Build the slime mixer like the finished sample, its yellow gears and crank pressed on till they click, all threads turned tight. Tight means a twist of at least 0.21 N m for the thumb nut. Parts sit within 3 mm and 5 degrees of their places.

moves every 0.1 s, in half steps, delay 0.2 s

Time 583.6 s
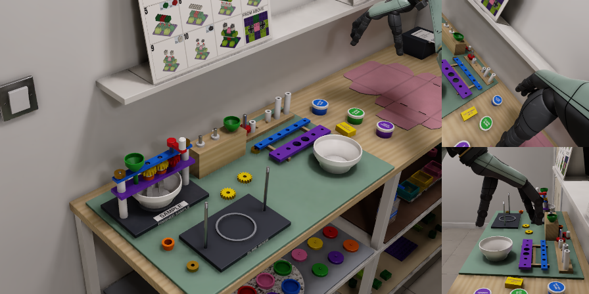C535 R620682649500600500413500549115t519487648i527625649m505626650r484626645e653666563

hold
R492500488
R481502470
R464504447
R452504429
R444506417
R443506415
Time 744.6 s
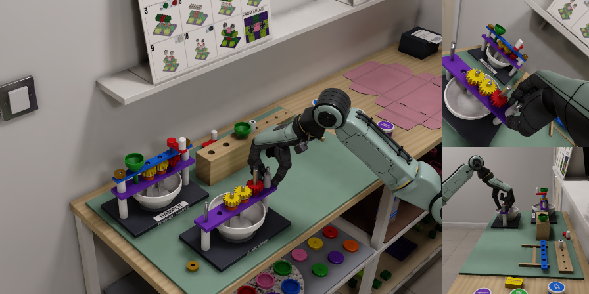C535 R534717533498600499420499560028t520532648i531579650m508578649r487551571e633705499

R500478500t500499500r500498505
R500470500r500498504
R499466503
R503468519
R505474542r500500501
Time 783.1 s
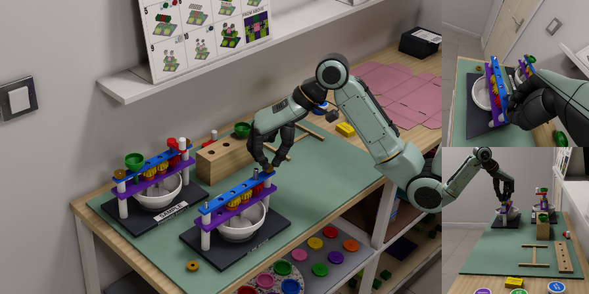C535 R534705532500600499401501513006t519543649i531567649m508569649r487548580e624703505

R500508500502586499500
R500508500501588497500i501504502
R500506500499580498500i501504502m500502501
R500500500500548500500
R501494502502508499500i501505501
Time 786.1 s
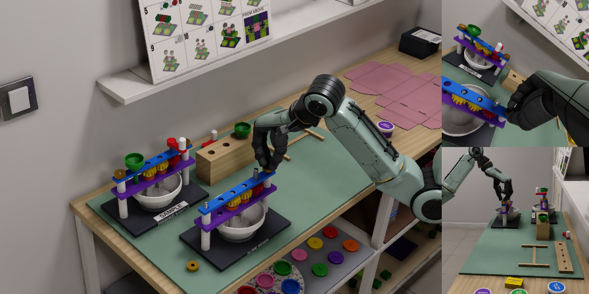C535 R533705532499600499449500586005t519543649i530566649m508568649r487548580e619702499

Ri501507502
R501508502499502498500i501507502
R501502502i501507502
R499496503499500498500i501507502
R499496503500474500500
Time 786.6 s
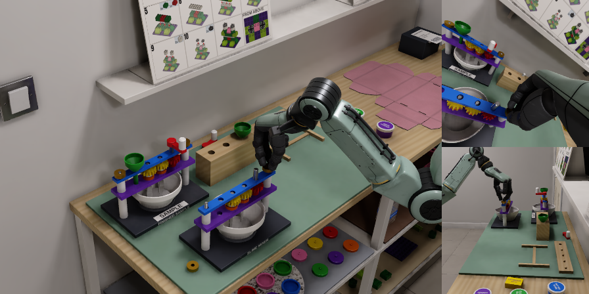C535 R534705532499600500452500588006t519543649i530568650m508569650r487548580e619702499

R501496502500440500500i501500500
R504498502500420500500i500496499
R504498502500416500500i499495499
R502500503500416500500
R499500503498416501500
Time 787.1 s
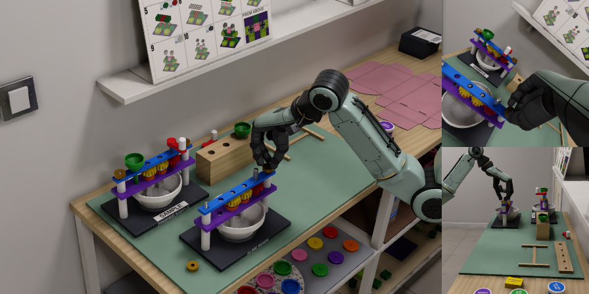C535 R534704532501600500418501557008t519543649i532571651m508569650r487548580e624703502

R498498504498414501500
R499498503498412501500
R499500503498410501500
R499500503498410501500
R499504503498438501500
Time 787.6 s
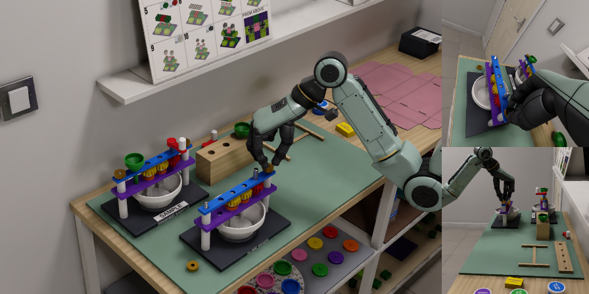C535 R534705533501600501402501479007t519543649i531569650m508569650r487548580e619700512

R498512501
R502512499499528498500
R503512498499570498500i500501500
R503512498499588498500m500499500
R502510499501590497500
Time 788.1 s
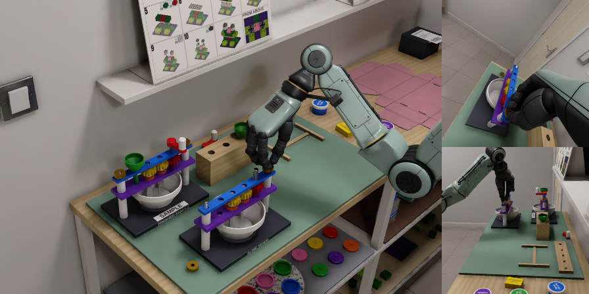C535 R534705533500600500408500460006t519543649i530568650m508570650r487548580e619700512

R502510499501588497500m500499500
R502510499501584497500
R503510498501584497500i501502501
R501510497502586499500m500499500
R501510497500588500500i501502501
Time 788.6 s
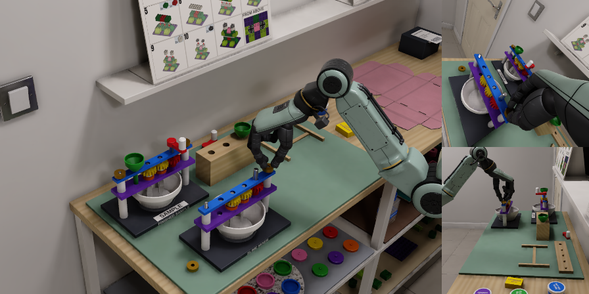C535 R534705533500600499408500539006t519543649i530568650m508569650r487548580e625703502

R501510497499586498500
R501504497499558498500i501504501
R499496498
R500496500501476497500
R503496501499438498500i499500500
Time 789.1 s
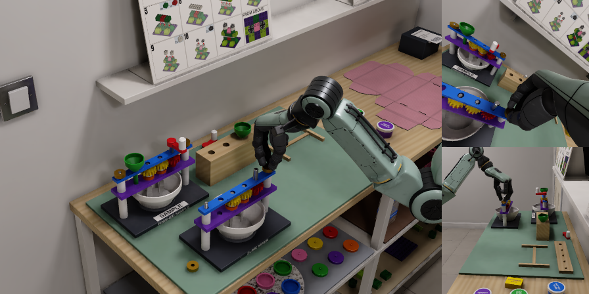C535 R534705532499600500451500587007t519543649i531569650m508570650r487548580e619702499

R504498502500420500500i499498500
R502498503500414500500i499498499m500501500
R501500502498416501500
R499500503498416501500
R499498503498414501500
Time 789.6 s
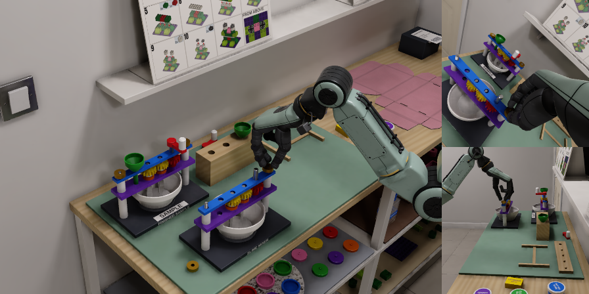C535 R534705532502600500409501542006t519543649i530569650m508569650r487548580e624703503

R499498503498412501500
R500498504498410501500
R500500504498410501500
R499506503498442501500
R498512501498482501500
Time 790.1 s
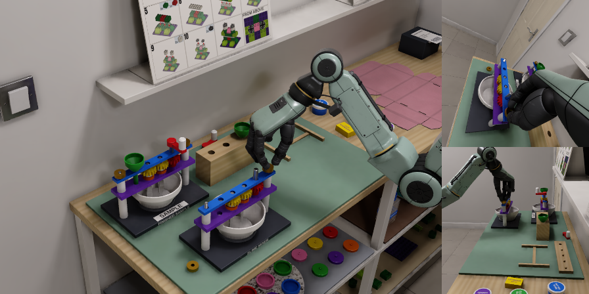C535 R534705533501600501408501461007t519543649i530569650m508569650r487548580e616699514

R501510497499532498500
R503510498501574497500
R502510499501590497500i501502501
R502510499499588498500
R502510499500586500500
